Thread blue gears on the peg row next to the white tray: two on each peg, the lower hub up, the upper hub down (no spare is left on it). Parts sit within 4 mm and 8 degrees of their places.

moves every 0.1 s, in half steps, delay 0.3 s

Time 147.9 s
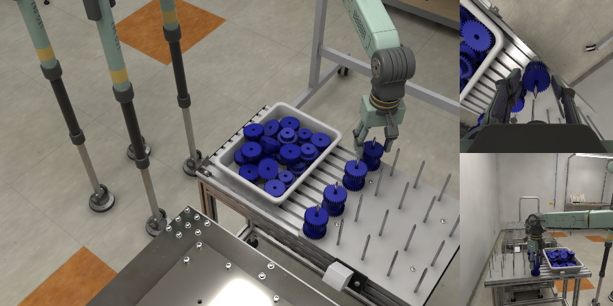C549 R567735457500600500600500507061e542662544

R500456500e501484502
R500432500
R494414506
R483416514
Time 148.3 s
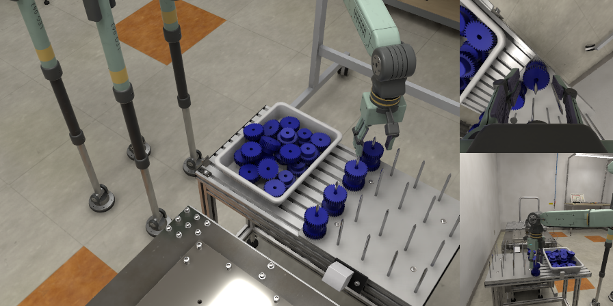C549 R567731457500600500600500507061e542661544

R468424525501500502529
R453436538
R443448545
R444458547
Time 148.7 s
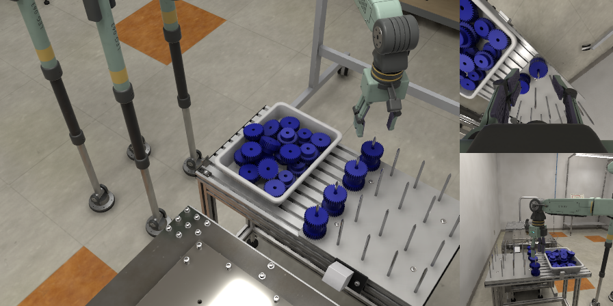C549 R564713460500600500600500507061e542652548

R453468538
R467478527
R480486517
R490494507
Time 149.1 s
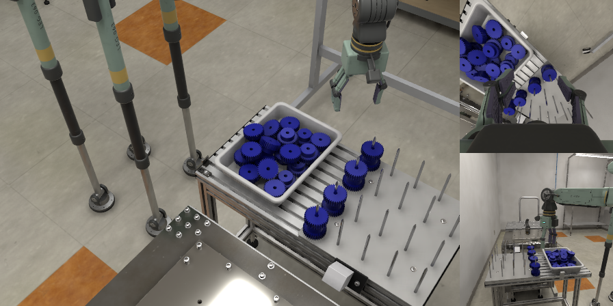C549 R553704469500600500600500507089e539646559

R495498504
hold
hold
hold
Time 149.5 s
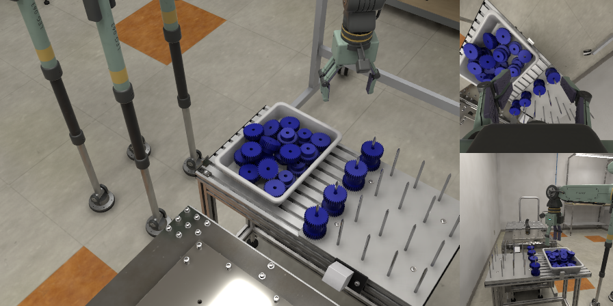C549 R550702472500600500600500507090e538645561

hold
hold
hold
hold
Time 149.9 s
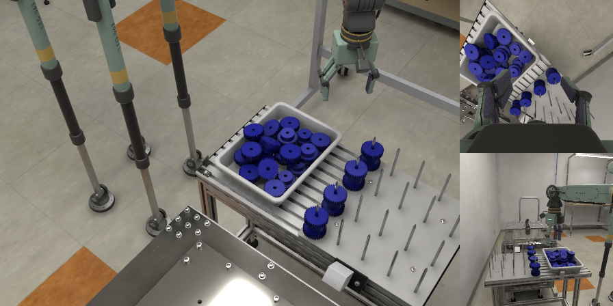C549 R550702472500600500600500507090e538645561

hold
hold
hold
hold
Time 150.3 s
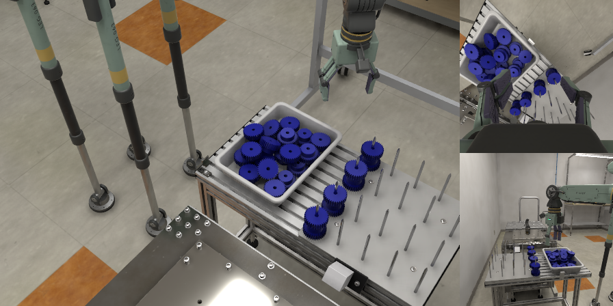C549 R550702472500600500600500507090e538645561

done
